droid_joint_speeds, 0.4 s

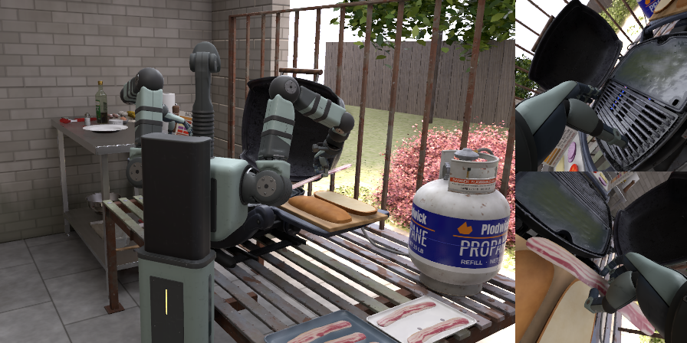R joints 161 -6 -47 116 -65 -25 -37, 432 -272 355, 0 0 -100, 78 63 0, 18, tips 14 18 91, 14 59 91, 5 38 54, -9 36 48. L joints 166 3 -51 103 -75 -31 -28, 443 300 441, 14 -11 -98, -75 64 -18, 81, tips 13 10 103, 18 -89 104, 3 -89 105, -11 -90 102. Torso joints 584. Base. Camera -1210 -655 772, 91 34 -24, 36 -93 2

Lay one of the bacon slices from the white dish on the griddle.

[0.00, 0.01, -0.01, 0.00, 0.00, 0.00, -0.01, 0.96, 0.000, 0.000, 0.000, 0.000, 0.000, 0.000, 0.000, 0.000, 0.000, 0.000, 0.000, 0.000, 0.01, -0.01, 0.00, 0.01, 0.00, 0.00, 0.00, 0.00, 0.000, 0.000, 0.000, 0.000, 0.000, 0.000, 0.000, 0.000, 0.000, 0.000, 0.000, 0.000, 0.000, 0.034, 0.237, 0.567]
